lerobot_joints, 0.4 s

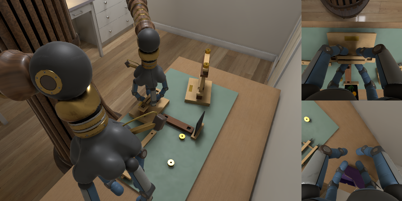R joints 93 42 -102 112 26 -81 119, 605 -461 288, 35 -15 -92, -16 -98 10, 42, tips 0 -31 179, 31 0 179, 0 31 179, -31 0 179. L joints 49 21 -106 92 20 -86 2, 453 -3 89, 0 0 -100, -59 81 0, 41, tips 0 31 178, 29 2 177, -3 -30 177, -30 -3 177. Torso joints 683. Base. Camera 714 -577 720, -29 64 -72, 92 40 -2
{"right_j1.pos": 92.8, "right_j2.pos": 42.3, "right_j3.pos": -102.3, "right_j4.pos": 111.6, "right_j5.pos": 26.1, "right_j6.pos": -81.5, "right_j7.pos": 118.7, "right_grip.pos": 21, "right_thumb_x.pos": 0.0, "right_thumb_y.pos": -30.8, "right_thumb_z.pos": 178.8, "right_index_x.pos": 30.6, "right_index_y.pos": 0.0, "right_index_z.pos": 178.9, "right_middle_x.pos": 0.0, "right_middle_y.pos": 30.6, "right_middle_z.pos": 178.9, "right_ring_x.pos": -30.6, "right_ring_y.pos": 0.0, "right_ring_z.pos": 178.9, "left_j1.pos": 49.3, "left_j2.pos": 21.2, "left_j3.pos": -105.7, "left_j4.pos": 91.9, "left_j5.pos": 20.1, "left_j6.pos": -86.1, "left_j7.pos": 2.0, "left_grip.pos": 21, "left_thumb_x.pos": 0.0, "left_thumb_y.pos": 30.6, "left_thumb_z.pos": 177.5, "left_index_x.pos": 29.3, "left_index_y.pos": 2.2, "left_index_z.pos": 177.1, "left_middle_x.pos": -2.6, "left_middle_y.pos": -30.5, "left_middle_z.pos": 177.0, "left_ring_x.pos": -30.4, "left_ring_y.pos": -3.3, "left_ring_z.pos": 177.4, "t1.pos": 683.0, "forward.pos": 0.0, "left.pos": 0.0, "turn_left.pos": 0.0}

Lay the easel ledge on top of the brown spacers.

{"right_j1.pos": 92.8, "right_j2.pos": 42.3, "right_j3.pos": -102.3, "right_j4.pos": 111.6, "right_j5.pos": 26.1, "right_j6.pos": -81.5, "right_j7.pos": 118.7, "right_grip.pos": 21, "right_thumb_x.pos": 0.0, "right_thumb_y.pos": -30.5, "right_thumb_z.pos": 179.5, "right_index_x.pos": 30.8, "right_index_y.pos": 0.0, "right_index_z.pos": 179.3, "right_middle_x.pos": 0.0, "right_middle_y.pos": 30.8, "right_middle_z.pos": 179.3, "right_ring_x.pos": -30.8, "right_ring_y.pos": 0.0, "right_ring_z.pos": 179.3, "left_j1.pos": 49.4, "left_j2.pos": 20.8, "left_j3.pos": -105.9, "left_j4.pos": 90.2, "left_j5.pos": 19.9, "left_j6.pos": -84.1, "left_j7.pos": 1.9, "left_grip.pos": 13, "left_thumb_x.pos": -1.0, "left_thumb_y.pos": 23.6, "left_thumb_z.pos": 174.5, "left_index_x.pos": 19.3, "left_index_y.pos": -1.8, "left_index_z.pos": 173.1, "left_middle_x.pos": 1.4, "left_middle_y.pos": -21.5, "left_middle_z.pos": 173.0, "left_ring_x.pos": -19.4, "left_ring_y.pos": 0.7, "left_ring_z.pos": 172.4, "t1.pos": 683.0, "forward.pos": 0.1, "left.pos": 0.0, "turn_left.pos": 0.0}
